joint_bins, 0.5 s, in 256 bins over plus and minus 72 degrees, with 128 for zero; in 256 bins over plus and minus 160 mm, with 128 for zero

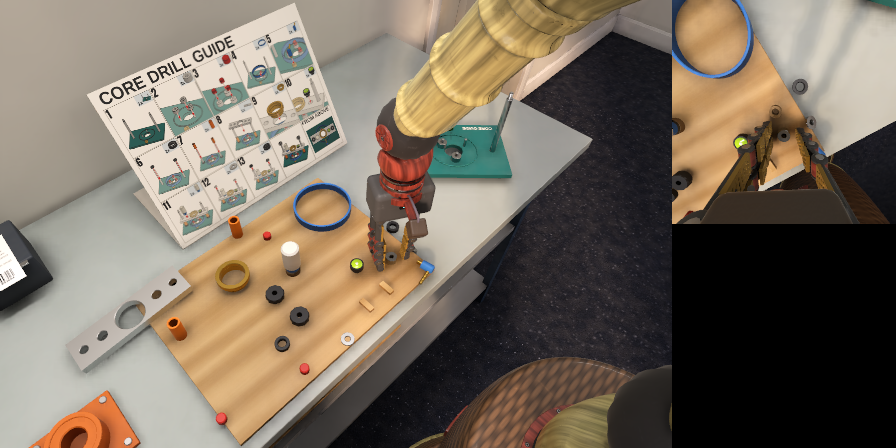R joints 13 6 26 117 0 30 17, 446 -92 33, 0 0 -100, -50 -87 0, 37. Torso joints 128. Camera 170 294 700, 46 -42 -78, -69 -72 -1

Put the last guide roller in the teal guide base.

128 128 128 128 128 128 128 17 128
